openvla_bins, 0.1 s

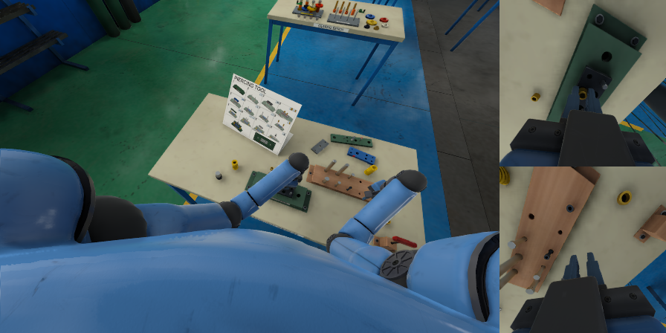R 531 153 746, 0 47 88, 35 83 -44, 18. L 179 91 815, -1 47 88, -11 87 -47, 16. Base. Camera 831, 0 -47 -88

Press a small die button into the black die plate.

128 128 128 128 128 128 50 128 130 132 128 128 128 24 128 128 128
